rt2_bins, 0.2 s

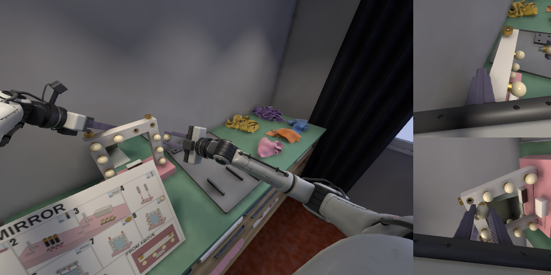R 648 -151 249, 88 45 -14, -33 39 -86, 30. L 765 30 286, 48 -62 -62, -79 -61 0, 0. Base. Head -30 33. Camera 147 -44 566, 73 -42 -55, -50 -87 0

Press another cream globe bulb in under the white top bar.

0 138 160 138 125 102 136 216 128 128 128 128 128 128 255 128 128 128 128 128
